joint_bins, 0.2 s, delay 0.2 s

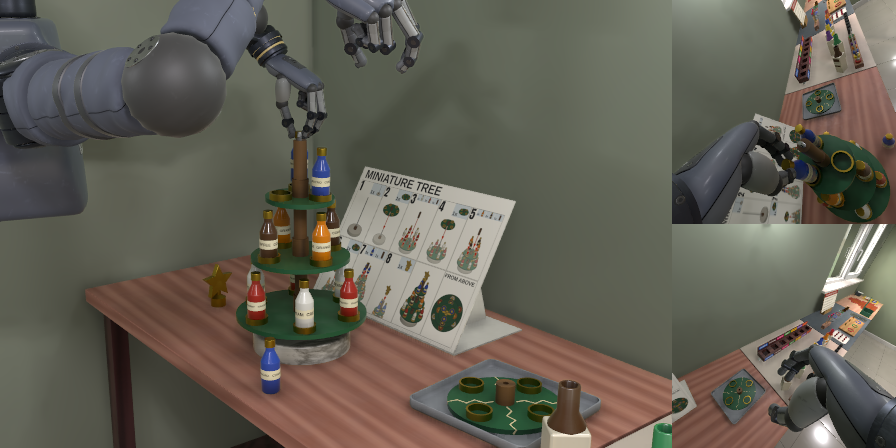R joints 106 72 -64 120 -104 103 -86, 476 -337 1334, 31 29 -90, 69 -72 0, 43, tips 14 18 124, 24 75 125, 6 76 125, -10 40 66, -22 39 60. L joints 65 36 -42 112 68 -92 19, 517 110 1175, 0 0 -100, -75 66 0, 9, tips 16 -34 125, 23 -59 125, 6 -58 125, -10 -43 56, -22 -41 51. Torso joints 788. Base. Camera 34 -1324 1409, 35 90 -26, 93 -36 0

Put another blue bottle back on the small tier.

128 128 128 128 128 128 128 113 128 128 128 128 128 128 128 128 128 128 128 128 128 128 128 126 129 128 128 127 130 127 0 127 128 128 128 128 128 128 128 128 128 128 128 128 128 128 128 128 128 128
